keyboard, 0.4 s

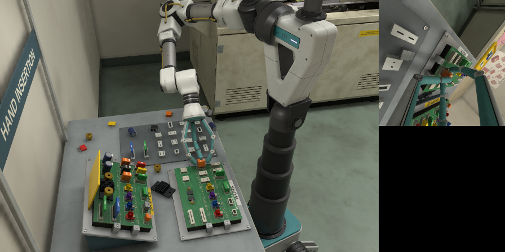R 31 845 889, 14 70 -70, 17 -71 -68, 38, tips 0 23 185, 22 17 200, -21 15 200. Base. Camera 892, 0 61 79, 100 1 0

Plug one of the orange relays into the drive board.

> a1 f4 x16 thumb 0 -9 3
